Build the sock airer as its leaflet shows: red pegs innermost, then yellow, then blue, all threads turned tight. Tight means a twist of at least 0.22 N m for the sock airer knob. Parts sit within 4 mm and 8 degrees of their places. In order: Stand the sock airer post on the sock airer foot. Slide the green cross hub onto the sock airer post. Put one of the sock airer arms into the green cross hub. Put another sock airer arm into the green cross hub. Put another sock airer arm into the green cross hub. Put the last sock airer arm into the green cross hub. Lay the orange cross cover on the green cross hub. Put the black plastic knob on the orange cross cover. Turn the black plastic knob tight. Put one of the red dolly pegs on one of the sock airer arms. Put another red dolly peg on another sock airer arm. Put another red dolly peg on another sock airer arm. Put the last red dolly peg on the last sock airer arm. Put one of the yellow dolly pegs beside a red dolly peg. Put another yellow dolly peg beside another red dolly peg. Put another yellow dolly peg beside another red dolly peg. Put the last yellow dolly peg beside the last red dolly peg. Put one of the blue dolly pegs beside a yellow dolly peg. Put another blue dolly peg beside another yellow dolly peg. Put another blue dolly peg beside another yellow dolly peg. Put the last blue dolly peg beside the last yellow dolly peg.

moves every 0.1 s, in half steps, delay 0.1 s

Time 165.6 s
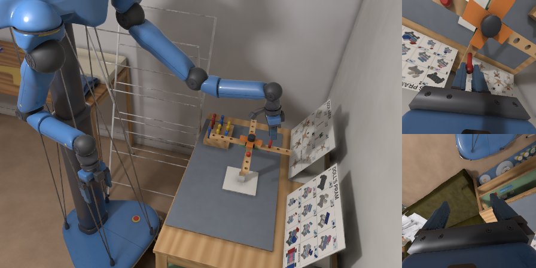C539 R419760474511599492558500581094e348701525 L595729537521598502496499600018e509677564

L496576502
L496558502
L498538502
hold
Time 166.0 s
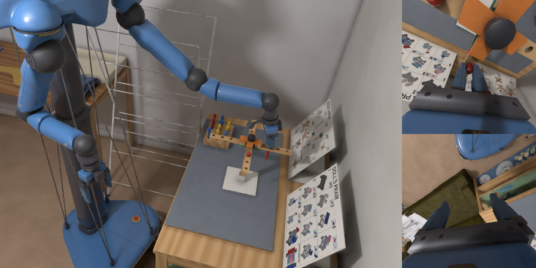C539 R420760474511599492558500581094e348701525 L595739537520598502496499600018e509678564

hold
L498516500
L498518500
L498522502
L498524502
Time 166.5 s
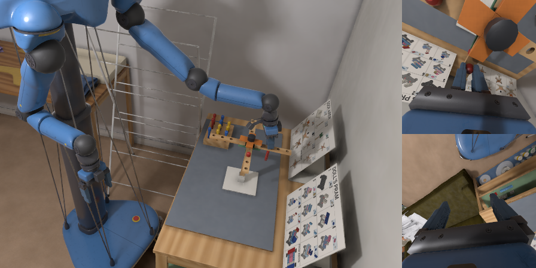C539 R420760474511599492558500581094e348701525 L595740537520598502496499600018e509678564

hold
hold
L492508502498500500500
L486498503498500498512
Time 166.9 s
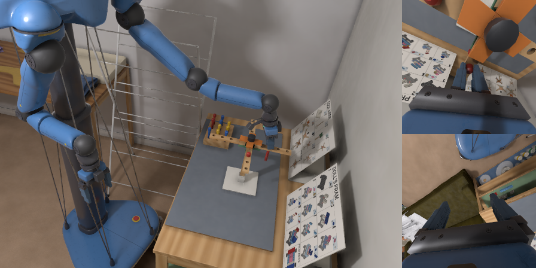C539 R419760474511599492558500581094e348701525 L595740537521598502496499600018e509678564

L490496502
L494498502500500500500
hold
L498498500
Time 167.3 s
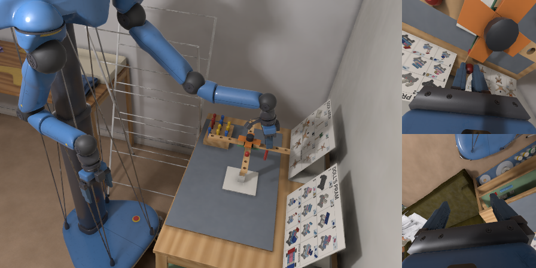C539 R420760474511599492558500581094e348701525 L593740537522598501496500600021e506683565

hold
L500496500
L500478500
L498458504
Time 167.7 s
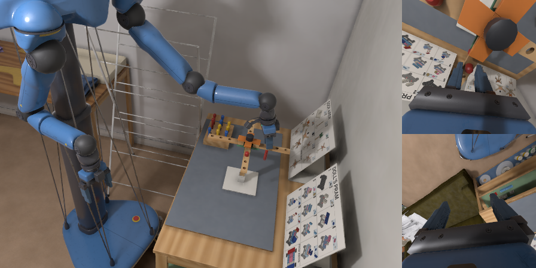C539 R420760474511599492558500581094e348701525 L593739537522598501496500600030e506683565

L485444525500496498500
L470446551500492496500
L459470574500490496500
L452496588502488496503
